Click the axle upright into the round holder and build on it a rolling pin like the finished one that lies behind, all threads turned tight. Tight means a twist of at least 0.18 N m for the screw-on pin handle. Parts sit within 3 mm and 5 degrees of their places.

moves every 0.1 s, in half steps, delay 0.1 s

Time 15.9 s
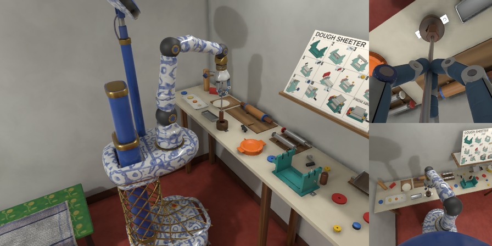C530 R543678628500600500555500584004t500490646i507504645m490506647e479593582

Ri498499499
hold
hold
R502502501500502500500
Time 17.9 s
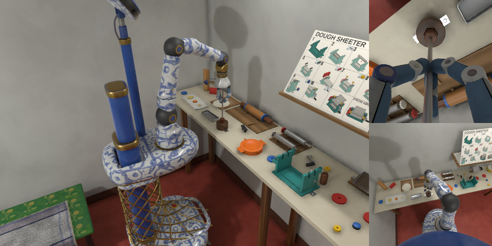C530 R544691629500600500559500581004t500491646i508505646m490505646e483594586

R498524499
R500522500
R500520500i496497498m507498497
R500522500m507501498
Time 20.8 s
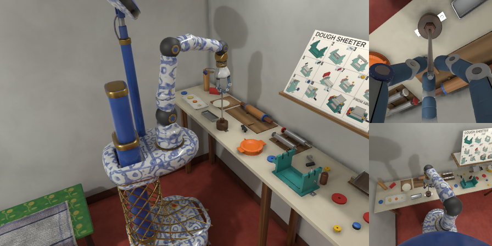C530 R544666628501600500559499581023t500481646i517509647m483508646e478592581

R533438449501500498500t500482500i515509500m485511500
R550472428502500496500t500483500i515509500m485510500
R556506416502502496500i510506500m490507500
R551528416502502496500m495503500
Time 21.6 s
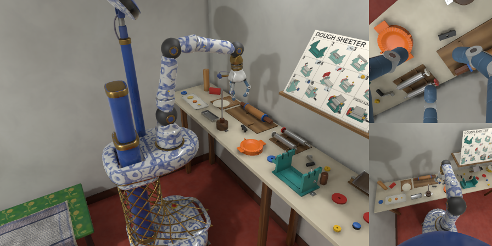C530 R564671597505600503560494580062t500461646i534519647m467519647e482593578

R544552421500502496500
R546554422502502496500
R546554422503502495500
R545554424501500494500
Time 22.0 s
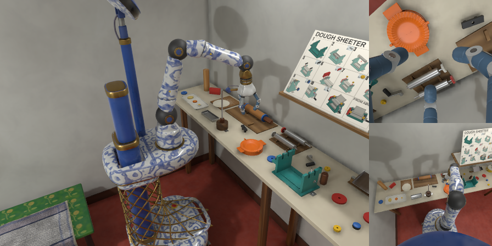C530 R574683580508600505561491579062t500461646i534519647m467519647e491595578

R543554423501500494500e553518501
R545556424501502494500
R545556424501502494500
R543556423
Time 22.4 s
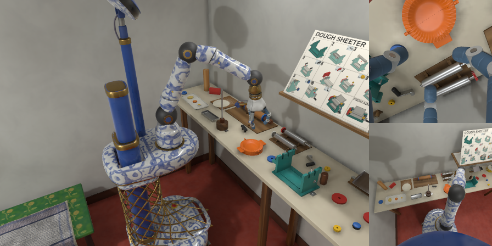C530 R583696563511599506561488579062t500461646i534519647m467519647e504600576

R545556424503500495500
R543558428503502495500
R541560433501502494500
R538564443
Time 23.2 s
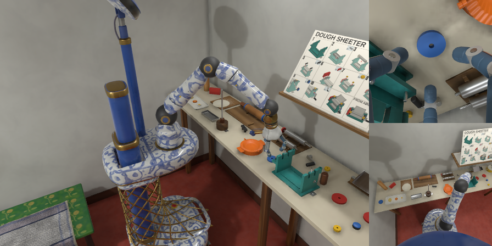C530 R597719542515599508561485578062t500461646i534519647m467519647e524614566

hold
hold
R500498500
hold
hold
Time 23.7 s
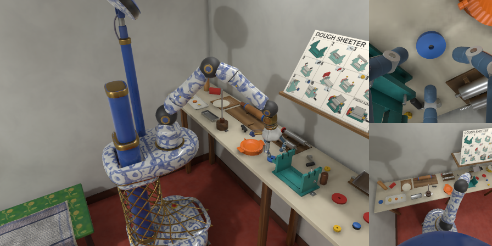C530 R597720543515599508561484578062t500461646i534519647m467519647e524614567

R500498500
hold
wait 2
R500522504498500504500t500501500i499500500m501500500
R502542510496500509500
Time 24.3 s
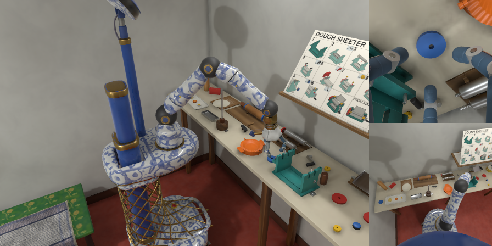C530 R596723543513599507561486578061t500461646i534519647m467519647e525615567

R505542509493500510500
R502532505493500510500
R499524502495500511500
R500520500495500511500
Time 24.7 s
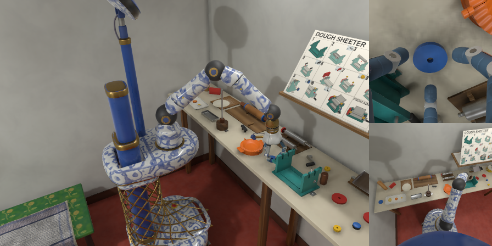C530 R597729544506600503562494579060t500462646i533519647m467519647e531620570

R502518501496500509500
R501516503496500509500
R502508501
hold
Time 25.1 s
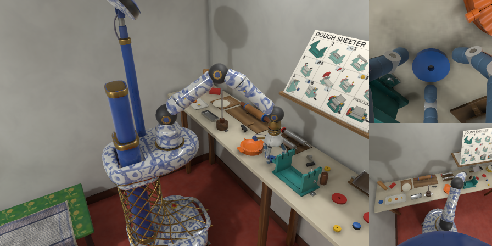C530 R597732544500600500562500579060t500462646i533519647m467519647e534624571

hold
R500502500t500503500i497498500m502498500
R500506500t500505500i495497500m504497500
Rm504497500
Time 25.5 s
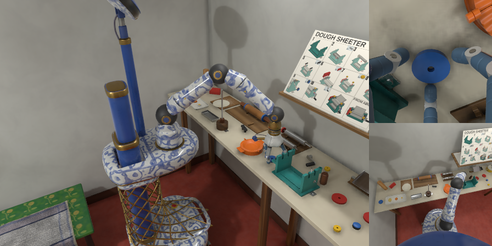C530 R597732545500600500562500579055t500465646i532518647m470517647e534624571

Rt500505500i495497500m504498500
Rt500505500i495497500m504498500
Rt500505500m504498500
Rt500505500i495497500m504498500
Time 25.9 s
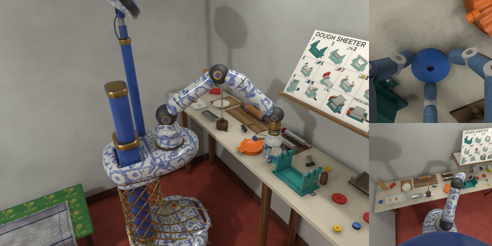C530 R597732544500600500562500579046t500470647i528516647m473516647e534624571

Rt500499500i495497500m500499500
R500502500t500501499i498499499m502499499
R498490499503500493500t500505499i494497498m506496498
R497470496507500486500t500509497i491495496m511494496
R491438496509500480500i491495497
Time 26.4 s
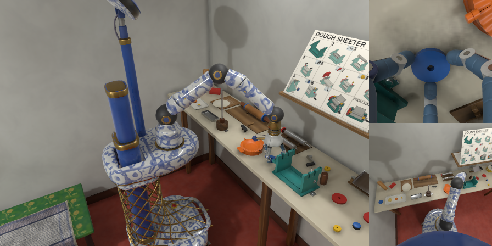C530 R597731544504600502562496579044t500471647i527515646m474515647e531621569

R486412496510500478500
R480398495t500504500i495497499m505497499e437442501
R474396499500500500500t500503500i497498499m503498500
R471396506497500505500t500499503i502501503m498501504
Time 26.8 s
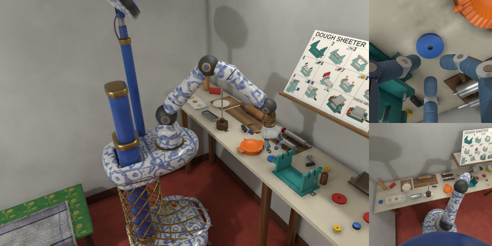C530 R594711544515599507561485578024t500479644i518510644m484510643e518608569

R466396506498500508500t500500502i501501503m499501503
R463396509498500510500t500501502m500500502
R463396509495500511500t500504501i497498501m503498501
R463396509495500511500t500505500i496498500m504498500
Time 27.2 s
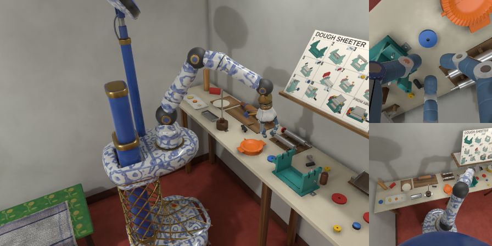C530 R585686545510599504561491578024t500480647i518511647m484510647e506601571

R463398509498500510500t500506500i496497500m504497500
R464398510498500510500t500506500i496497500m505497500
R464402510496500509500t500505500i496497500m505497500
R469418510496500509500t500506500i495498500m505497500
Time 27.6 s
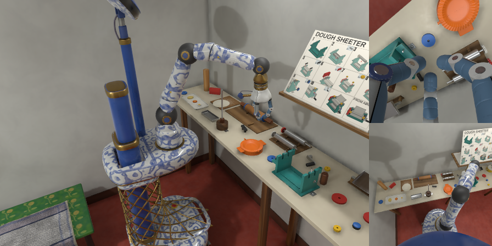C530 R578666547505600502562495579013t500487647i514508647m488507647e497597572

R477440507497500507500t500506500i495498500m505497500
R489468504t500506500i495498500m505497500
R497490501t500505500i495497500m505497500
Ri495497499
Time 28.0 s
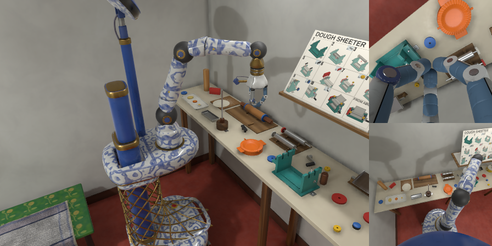C530 R574655548502600500562499579001t500493648i508505647m493504648e495596572

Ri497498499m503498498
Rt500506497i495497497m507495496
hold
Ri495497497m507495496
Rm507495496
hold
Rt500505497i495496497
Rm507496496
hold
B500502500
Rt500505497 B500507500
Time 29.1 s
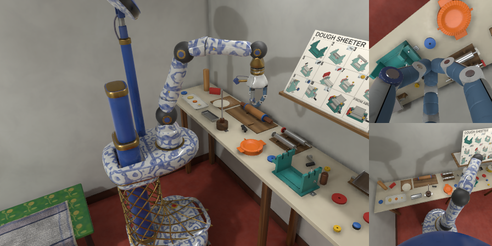C530 R574656548501600500562499579000t500494647i507504647m494504648e495596573

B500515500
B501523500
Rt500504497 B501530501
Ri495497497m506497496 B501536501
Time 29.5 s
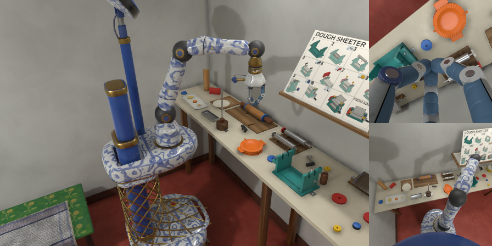C530 R571656555501600500562499579000t500493647i507504647m494504648e492596581

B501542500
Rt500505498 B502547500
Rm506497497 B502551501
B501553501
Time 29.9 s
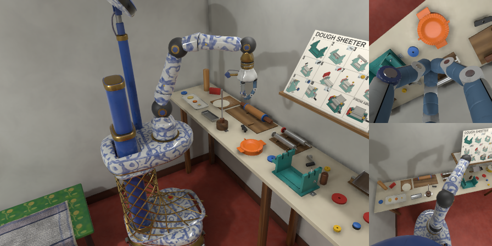C530 R564656576501600500562499579000t500493647i507504647m494504647e485596600

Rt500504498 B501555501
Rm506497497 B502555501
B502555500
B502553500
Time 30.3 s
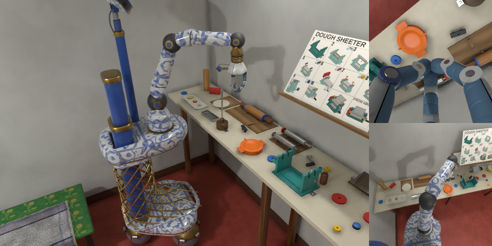C530 R557656597501600500561499579000t500493647i507504647m494504647e477596623

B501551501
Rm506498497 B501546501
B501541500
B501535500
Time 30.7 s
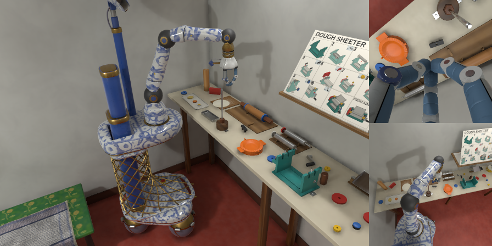C530 R549655617501600500561499579000t500493647i507504647m494504647e469596642

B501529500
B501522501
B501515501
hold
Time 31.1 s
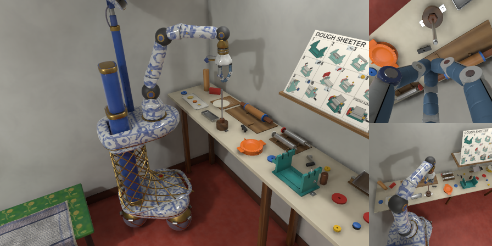C530 R545656629501600500561499579000t500493647i507504647m494504647e466596652

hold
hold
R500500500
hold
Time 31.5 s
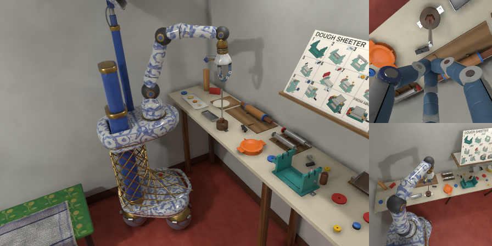C530 R545656629501600500561499579000t500493647i507504647m494504647e466596652

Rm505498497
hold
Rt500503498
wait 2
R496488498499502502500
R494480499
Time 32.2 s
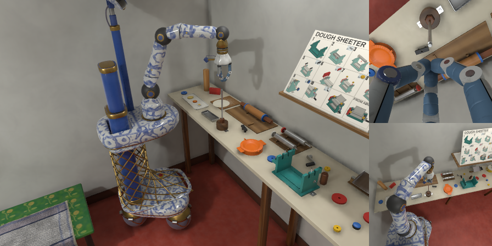C530 R545655629501600500562500579000t500493647i507504647m494504647e466596652

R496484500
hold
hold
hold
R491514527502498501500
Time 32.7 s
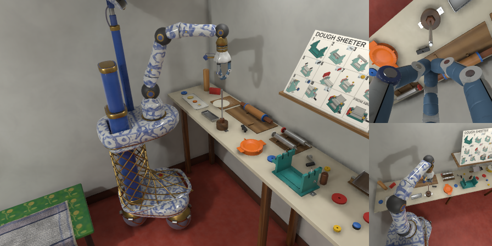C530 R544653629500600500562500579000t500493647i507504647m494504647e466596652

R483528558502494501500t500494500i503502500m497503500
R477534580500492500500t500478501i517510501m482512501
R472538589500490500500t500470500i525515500m473517500
R472542593500490500500t500473499i523513500m475514500
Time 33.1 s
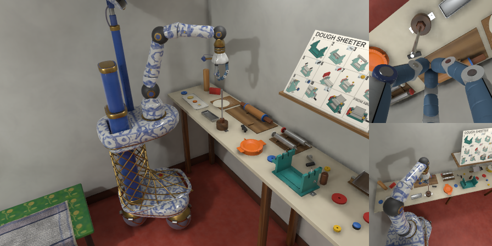C530 R539660645500600500557500582032t500474648i519511647m480513648e458594654

R472542593500490500500t500485499
R471542592500490500500t500495499
R469540592502490501500m498500499
R467540591502490501500t500501500
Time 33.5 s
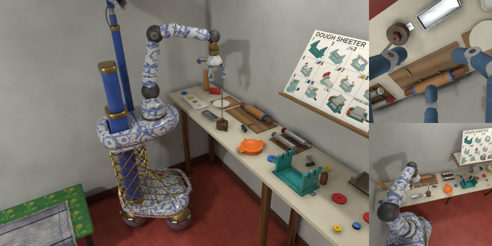C530 R534669662500600499552500586063t500460646i533519647m466521647e453593656

R464540592502490501500
R463540591502490501500
R463540591500490500500m501499500
R460538592500490500500t500501500
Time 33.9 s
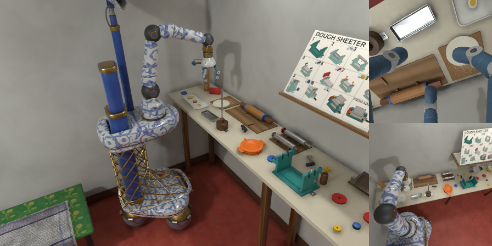C530 R525679685500600499544501590063t500460646i534519647m466520646e451592659

R456538590502490501500
R455538587502490501500
R457538588502490501500
R456538590502490501500
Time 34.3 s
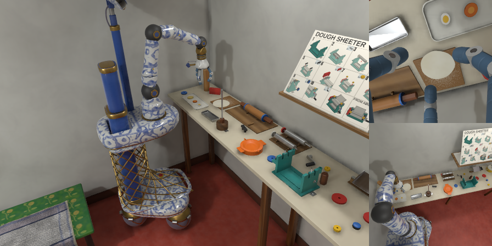C530 R515687705500600499537501593062t500461646i534519647m467520646e453593663

R455538589502490501500
R453536588502490501500
R454536586502490501500
R455538587503490499500
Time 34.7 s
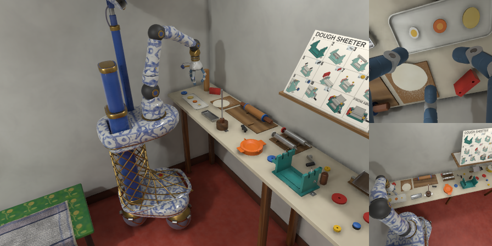C530 R506694722500600499531501595061t500461646i534519647m467520646e456595671

R455538589503490499500
R453536588502490501500
R453536588502490501500
R454536586502490501500
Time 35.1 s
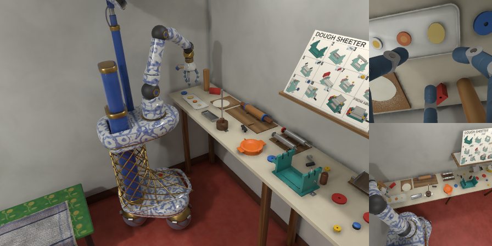C530 R495704744500600499523501597061t500461646i534519647m467519646e460600683

R454538586502490501500
R454540585501490498500
R458542577501490498500
R474548550
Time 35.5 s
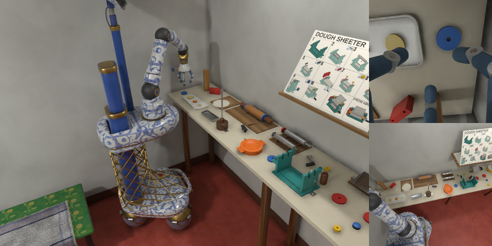C530 R486712760500600499516501599061t500461646i534519647m467519646e462608697

R491548518e501520530
R499530502e500510513
Re499502502
hold
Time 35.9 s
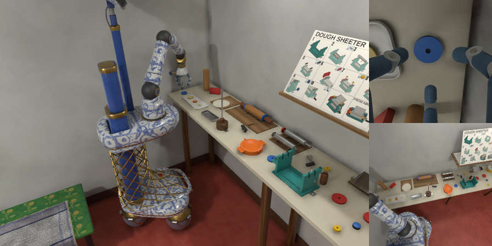C530 R483720765500600500515500599061t500461646i534519647m467519646e462611701

hold
R502522496t500501500i499499500m501499500
R503544495t500503500i495497499m504497499
R503546495t500501500i499500500m501499500
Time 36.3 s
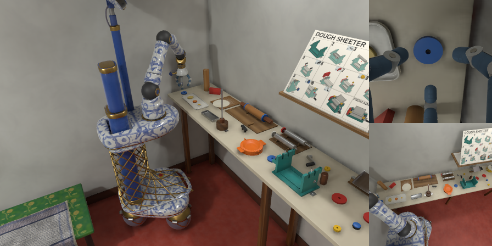C530 R484723764500600500515500599060t500462646i533519647m467519646e463612702

R502538496
R501532498
R500530500
R500518500
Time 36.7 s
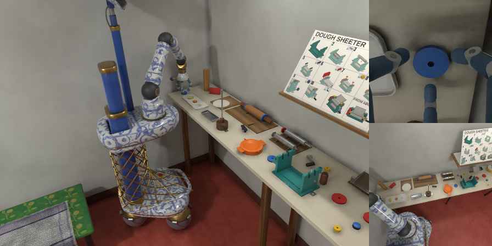C530 R484731763500600500515500599058t500463646i532519647m468518646e464615706

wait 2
Rm499501500
Rt500502500i498499500m502499500
Rt500504500i496498500m504498500
hold
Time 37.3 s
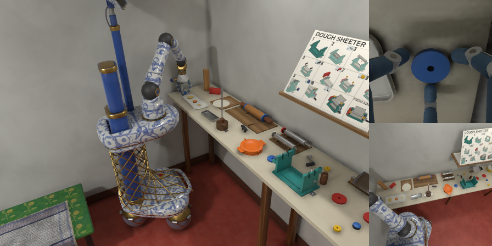C530 R484732764500600500515500599056t500464646i532519646m469518646e464616706

Rt500504500m504498500
Rt500504500i496498500m504498500
Rt500504500i497498500
Rt500504500i497498500m504498500
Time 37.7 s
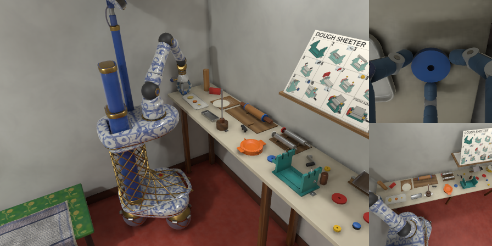C530 R484732763500600500515500599048t500469647i529517646m473516646e464616706

Rt500504500i497498500m504498500
Rt500501500i499499500m501499500
Rt500504498i495497498m505497498
Rt500507498i491494497m509495497
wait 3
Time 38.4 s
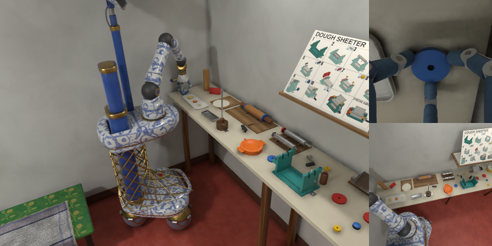C530 R484732763500600500515500599045t500470646i527516646m475515646e464616706

Rt500508498i490494497m509494497
Rm510494497
hold
hold
R498490499
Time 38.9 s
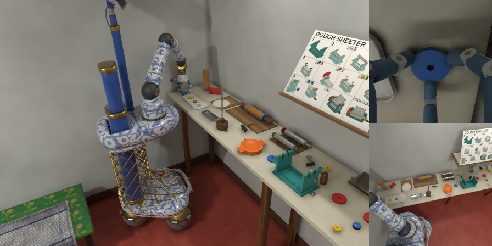C530 R484732763500600500515500599044t500470646i527516646m475514646e464616706

R498476499
R500462500
R500456500
R500470500
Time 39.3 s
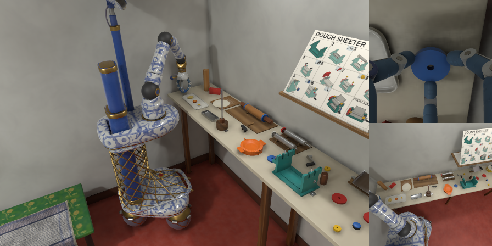C530 R484725763500600500515500599044t500470646i527516646m475514646e463612703

R500488500
hold
hold
R501468498
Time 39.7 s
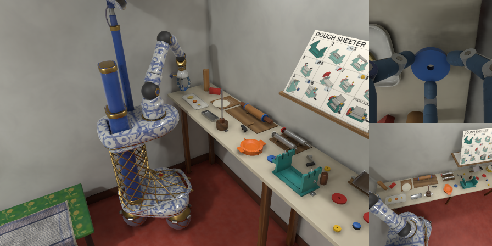C530 R484724763500600500515500599044t500470646i527516646m475514646e463612702

R504436491
R518428467500502500500
R534438439500504500500
R544448419499506502500
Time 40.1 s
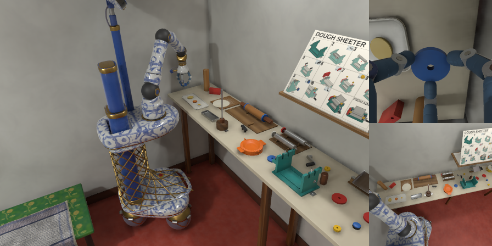C530 R488710756501600500516500599044t500470646i527516646m475514646e461605692

R547456412499508502500
R550462411500508500500
R548462410498506499500
R548462410498506499500
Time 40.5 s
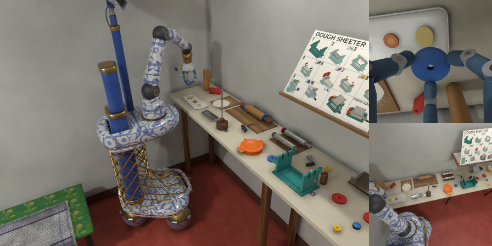C530 R498701737500600501521499598044t500470646i527516646m475514646e458598678

R548462410497506501500
R548462410497508501500
R548462410498508499500
R546462409498506499500
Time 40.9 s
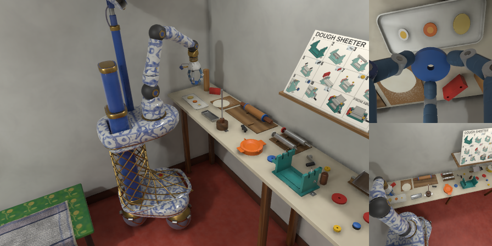C530 R509693717500600501527499596044t500470646i527516646m475514646e455594667

R546460409498506499500
R546460409500508500500
R545460411500508500500
R545460411497506501500
